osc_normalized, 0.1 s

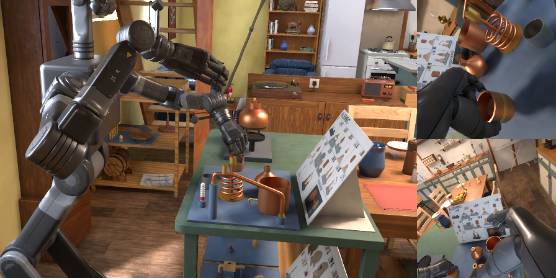R 390 -236 445, 22 83 -52, 96 -27 -1, 96, tips 15 -12 123, 21 106 124, 4 106 125, -13 107 122, -28 104 102. L 496 134 80, 30 11 -95, -43 90 -3, 33, tips 15 -13 124, 15 -77 125, 7 -44 68, -10 -40 61, -21 -40 55. Base. Camera 463 -1359 609, -5 95 -30, 100 6 3

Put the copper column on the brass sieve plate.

[0.000, 0.000, 0.000, 0.000, 0.000, 0.000, -1.00, 0.000, 0.000, 0.000, 0.000, 0.000, 0.000, 0.000, 0.000, 0.000, 0.000, 0.000, 0.000, 0.000, 0.000, 0.000, 0.010, 0.064, 0.107, 0.000, 0.001, 0.036, 0.63, 0.000, 0.004, 0.006, 0.000, 0.000, 0.000, 0.000, 0.000, 0.000, 0.000, 0.000, 0.000, -0.003, 0.001, -0.009, 0.000, 0.000, 0.000]
